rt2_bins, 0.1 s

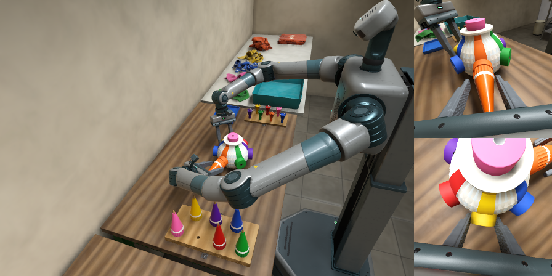R 615 -70 65, -16 20 -97, 78 62 -1, 55. L 607 136 71, -34 -84 -43, -92 38 0, 62. Base. Camera 285 1012 930, 31 -75 -59, -94 -34 -5

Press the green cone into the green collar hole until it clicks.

0 128 128 128 128 128 128 157 128 129 129 128 128 128 132 128 128 128
